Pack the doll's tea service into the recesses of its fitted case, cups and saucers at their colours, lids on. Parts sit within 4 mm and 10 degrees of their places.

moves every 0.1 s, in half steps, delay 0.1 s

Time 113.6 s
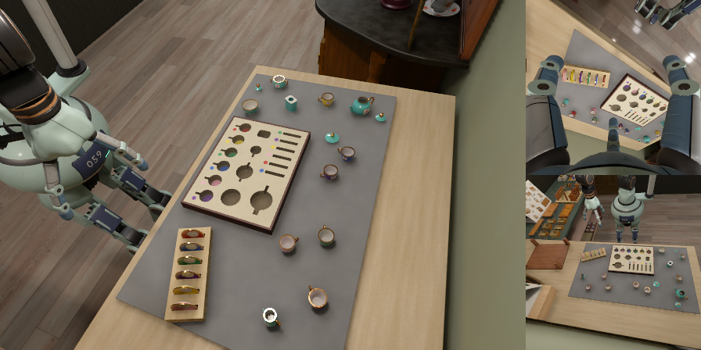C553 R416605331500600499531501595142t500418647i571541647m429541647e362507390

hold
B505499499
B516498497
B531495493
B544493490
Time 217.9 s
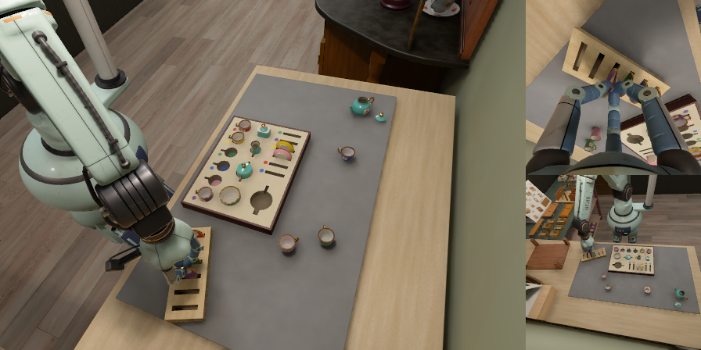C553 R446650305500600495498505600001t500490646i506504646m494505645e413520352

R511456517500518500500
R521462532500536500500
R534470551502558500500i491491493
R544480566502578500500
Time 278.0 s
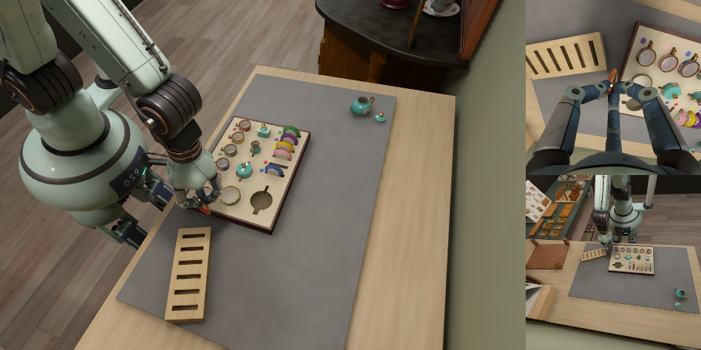C553 R457639339496600497568505573001t500489646i506504645m494504645e409512371

R548500542502598498500
R547502540500598500500
R547500540500596500500
R547500540500596498500
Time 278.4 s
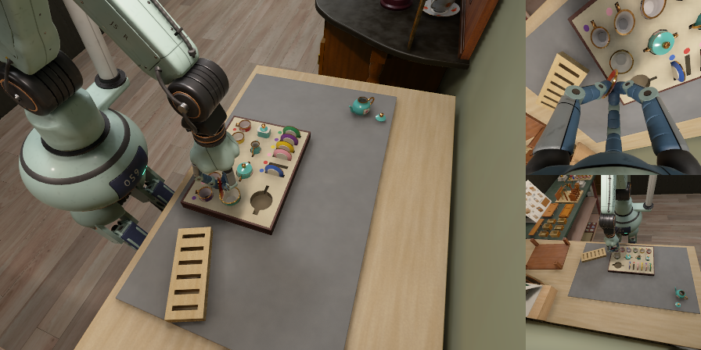C553 R467638348496600500600504509001t500490646i506505645m494505645e414513373

R546500542500598498500
R546500542498596500500
R546500542498596500500
R546500542498596498500
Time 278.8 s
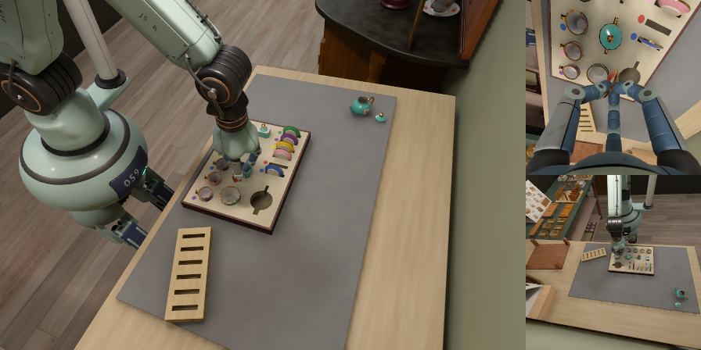C553 R477638357498600502581503441001t500490646i506505645m494505645e419516375

R547500540498596498500
R547500540498596500500
R544502542498594500500
R543504540498588500500
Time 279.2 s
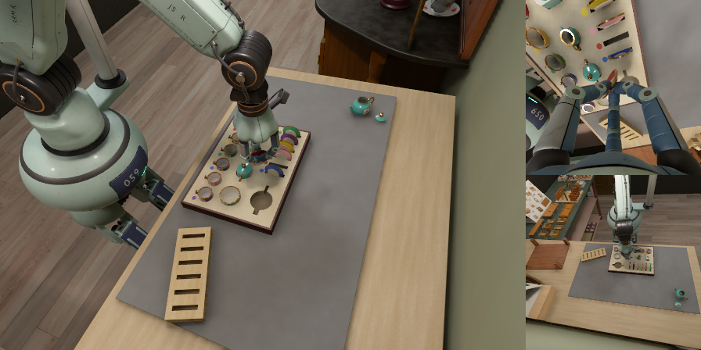C553 R488638366499600501522501402001t500490646i506505645m494505645e424518378

R535514531500572500500
R524524520500554498500
R513534511500530498500
R506538505500512500500
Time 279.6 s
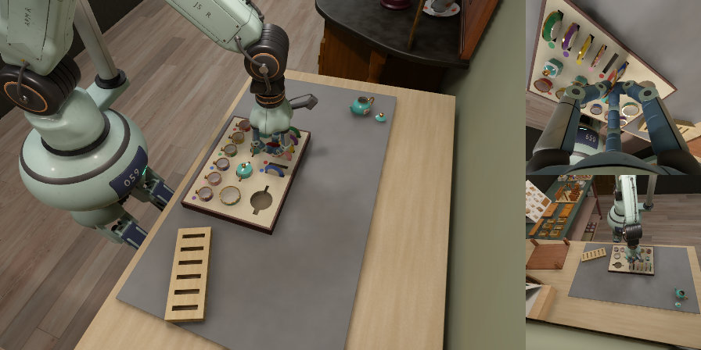C553 R495641373500600501469501405001t500490646i506505645m494505645e429522380

R502534502500504500500
R500524500
R498512500
hold
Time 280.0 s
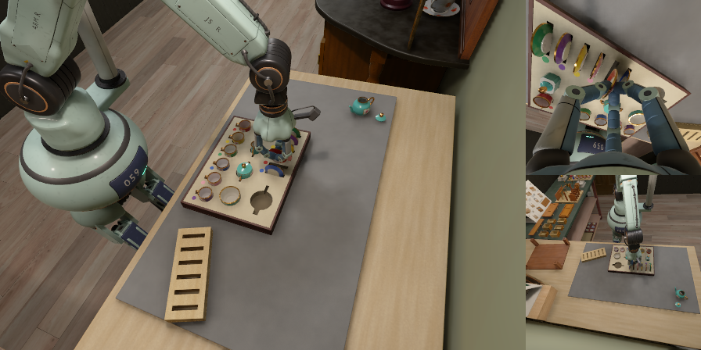C553 R496648374500600501463501407001t500490646i506505645m494505645e433526380

hold
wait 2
R502502500t500510495i490491493m511492493
R504506498500498500500
R502510498
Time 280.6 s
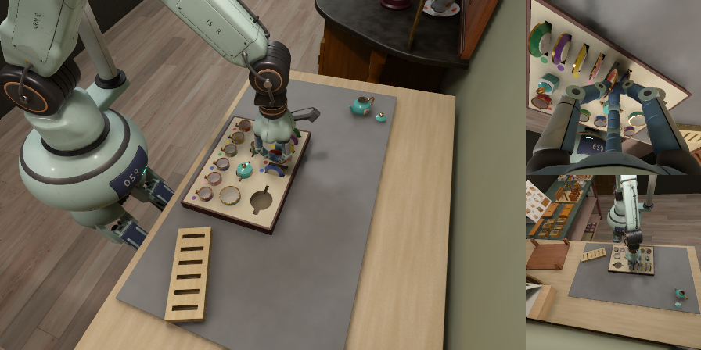C553 R496649374500600501464501407001t500490646i506505645m494505645e434526380

R500512498500498500500
R500512500
R502510502
R502510502
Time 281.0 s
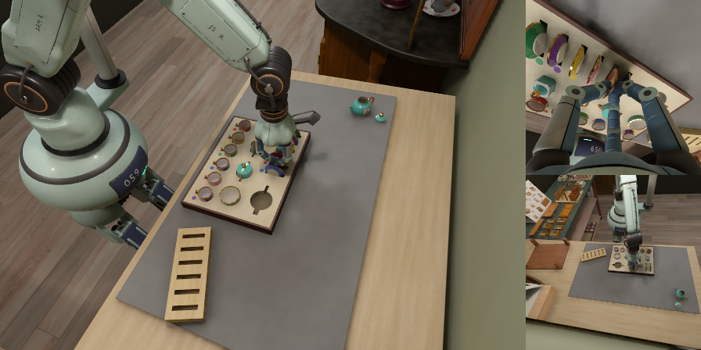C553 R496651374500600501465501406001t500490646i506505645m494505645e435527380

R502510502
R500512502
R500512502
R500510502
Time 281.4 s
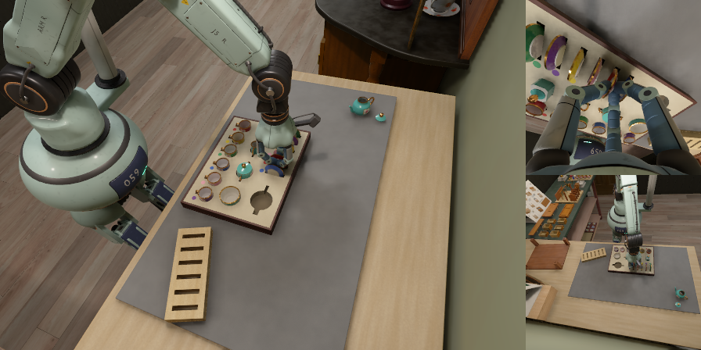C553 R496654374500600501465501406001t500490646i506505645m494505645e436528380

R500510500
R500508500
hold
hold
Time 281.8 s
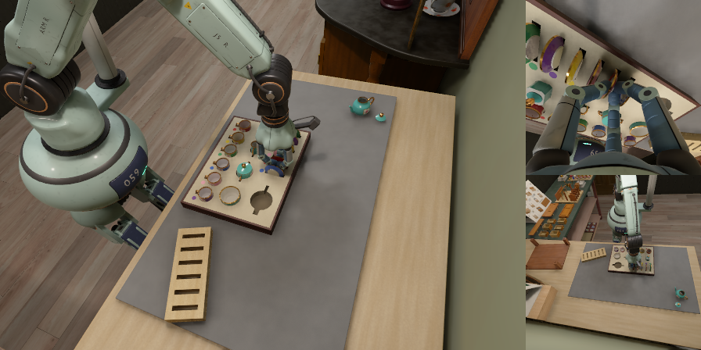C553 R497656374500600501465501406001t500490646i506505645m494505645e438530380

R500502500t500505498i495496497m505496497
Rt500501500i499500500m501500500
Rt500498500i502501500m498501500
Rt500496500i504502500m496502500
Rt500494500i506502500m494503500
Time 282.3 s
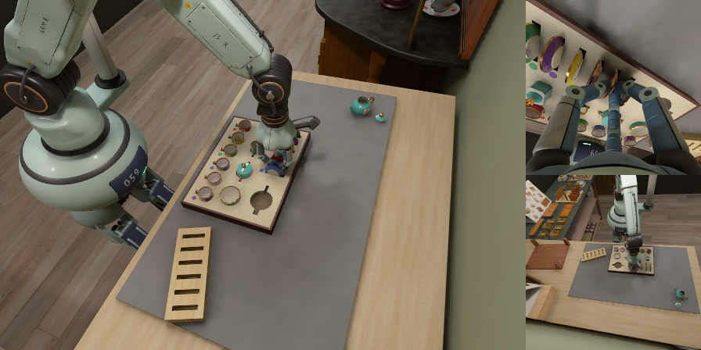C553 R496656374500600501465501406003t500489647i507506646m493506646e438529380

Rt500495500i506502501m493503501
Rt500498500m495502501
hold
Rm499500500
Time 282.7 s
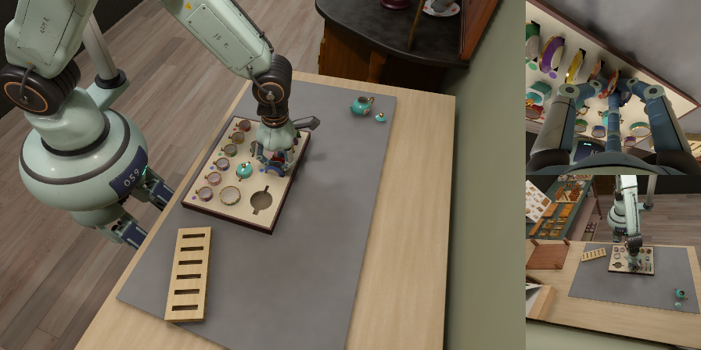C553 R496656374500600501465501406017t500483647i513508646m486509646e438530380

hold
hold
R500492502i501500500
R502482502
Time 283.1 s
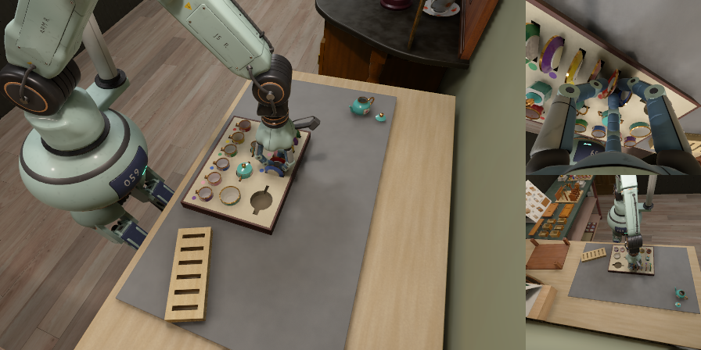C553 R496656374500600501465501406017t500483647i514508646m486509646e438530380

R502468502
R500458502t500494500i506503500m495503500
R500452502t500482500i516509500m484509500
R500448502t500479500i519511500m481511500
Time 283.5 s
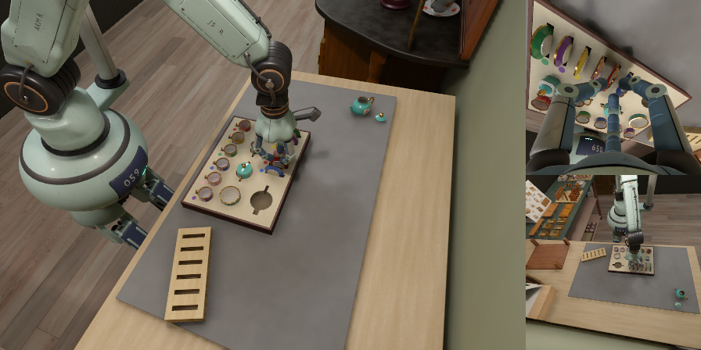C553 R497648375501600501465501406024t500479647i517510646m483510646e434526380

R500452500498500500500
R500460498
R500470498
R500482498500500502500
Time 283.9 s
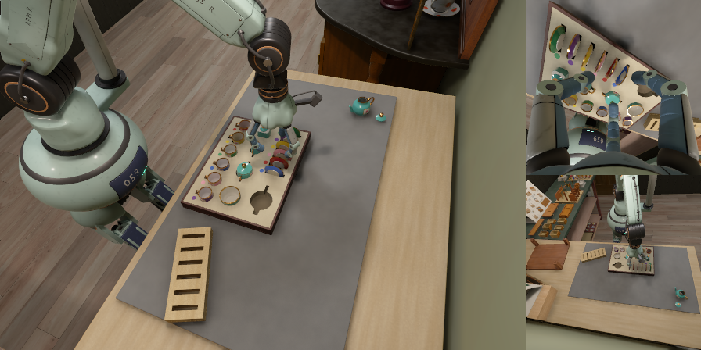C553 R497638375501600500465500406062t500461647i534519647m466520646e429522381

R500492498
R500498498
hold
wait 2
B500501500
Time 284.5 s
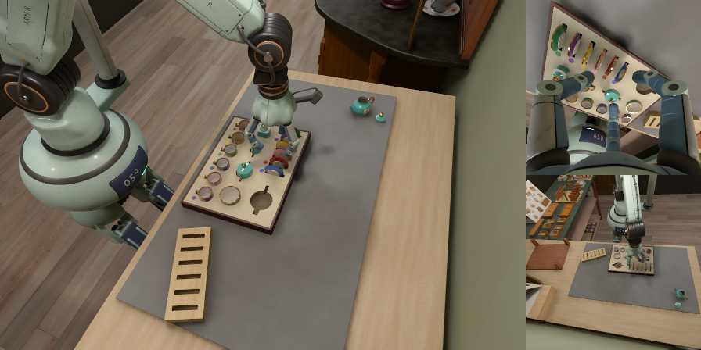C553 R497637374500600500465500406063t500461647i534520647m466520646e428521381

B500503500
B500506500
B500509500
B500513500
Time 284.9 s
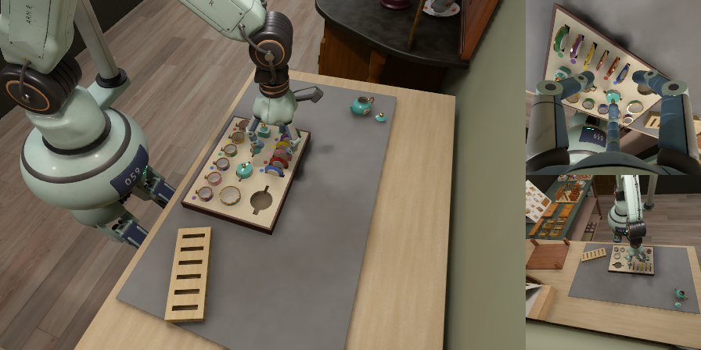C553 R497637376500600500465500406063t500461647i534520647m466520646e429521383

B500516500
B500519500
B500521500
B500524500
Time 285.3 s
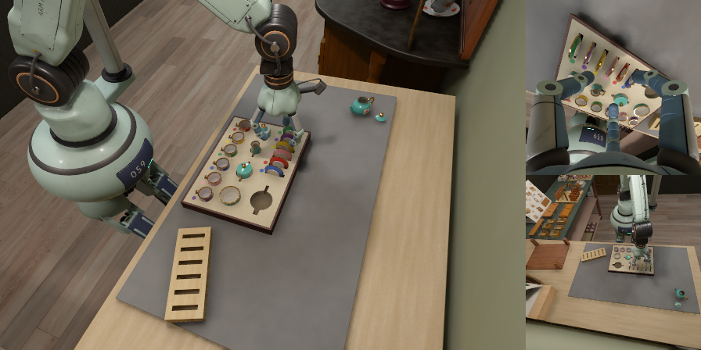C553 R500637382500600500465500406063t500461647i534520647m466520646e431521389

B500527500
B500530500
B500532500
B500533500
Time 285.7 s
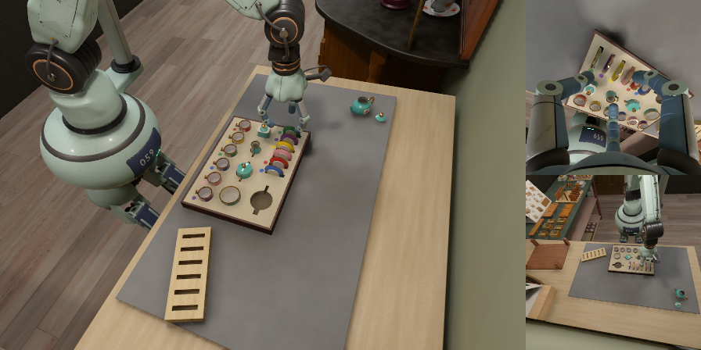C553 R504637394500600500465500406063t500461647i534520647m466520646e435521399

B500534500
B500535501
B500537501
B500538500
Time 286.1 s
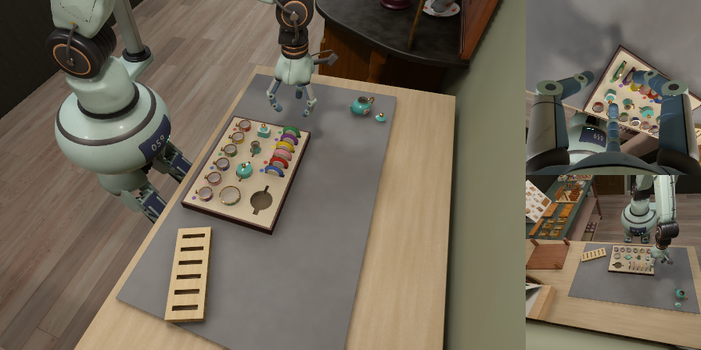C553 R510637408500600500465500406063t500461647i534520647m466520646e441521413

B500538500
B500540500
B500540500
B500539500
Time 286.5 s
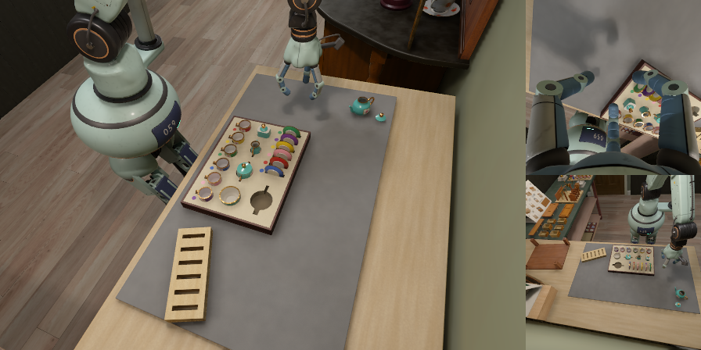C553 R516637424500600500465500406063t500460647i534520647m466520646e447521429

B500538500
B500538500
B500537500
B500536500
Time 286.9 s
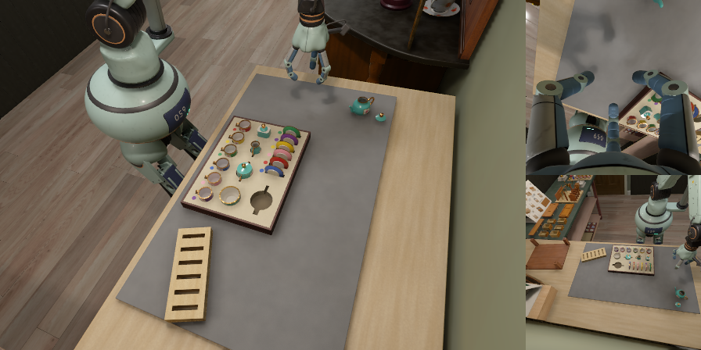C553 R522637440500600500465500406063t500460647i534520647m466520646e453521445

B500534500
B500533500
B500531500
B500529500
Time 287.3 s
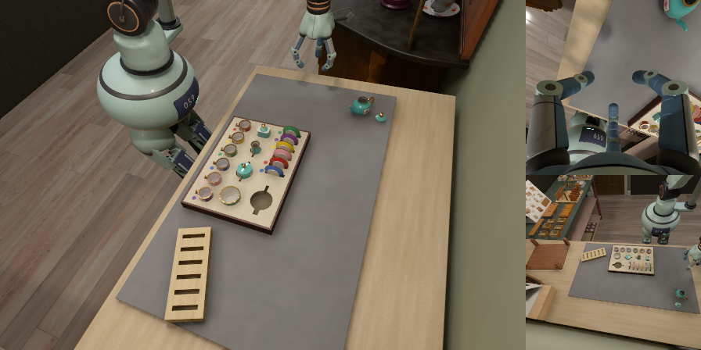C553 R527637453500600500465500406063t500460647i534520647m466520646e459521459

B500526500
B499524500
B499521500
B500518500
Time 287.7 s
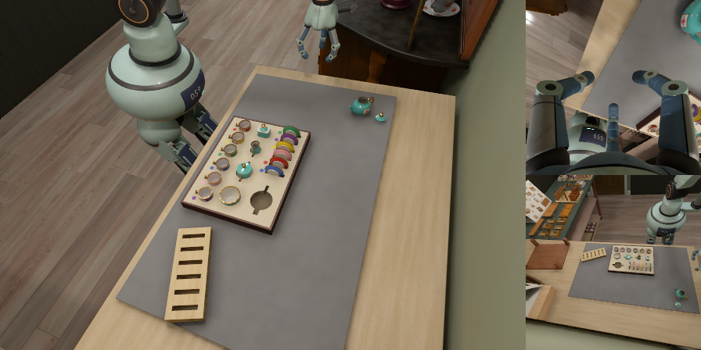C553 R531637464500600500465500406063t500460647i534520647m466520646e463521470

B501515500
B500512500
B500509500
B500505501
